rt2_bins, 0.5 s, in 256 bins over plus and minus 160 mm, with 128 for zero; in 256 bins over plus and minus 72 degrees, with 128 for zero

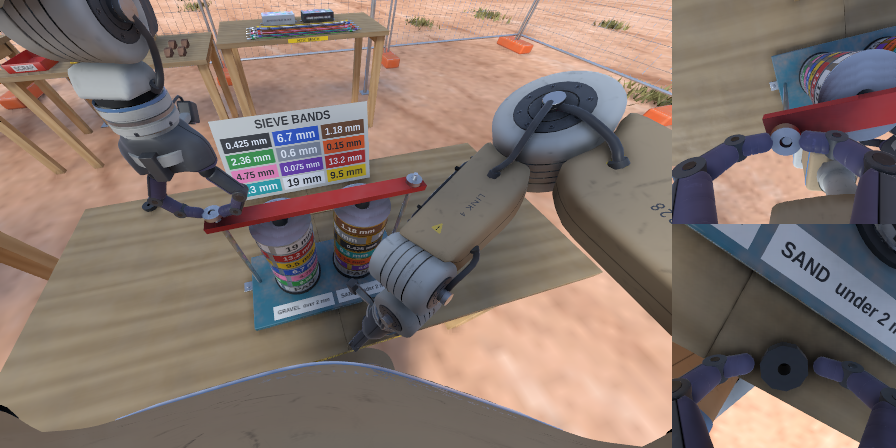R 220 -74 2, 10 9 -99, 72 -69 1, 50, tips 0 -34 132, 0 33 132. L 310 196 276, -1 0 -100, 10 -100 0, 21, tips 0 21 130, 0 -17 131. Base. Camera 97 2 548, 60 1 -80, 2 -100 0

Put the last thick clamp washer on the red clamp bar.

0 128 128 128 128 128 128 153 128 128 128 128 128 128 128 128 121 128 128 128 242 128 128 128 128 128 128 128 128 128
